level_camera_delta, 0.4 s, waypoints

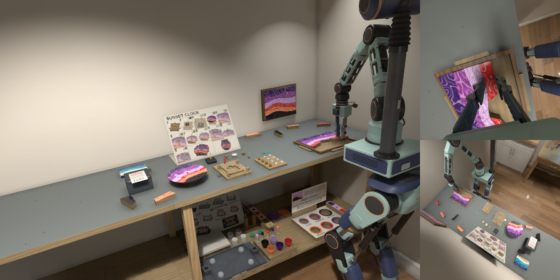R 727 599 1595, 0 100 0, 35 0 -94, 29. Base. Camera 648, -3 33 94, 99 11 0

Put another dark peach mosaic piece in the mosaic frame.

R500500500500500500510 B500500500
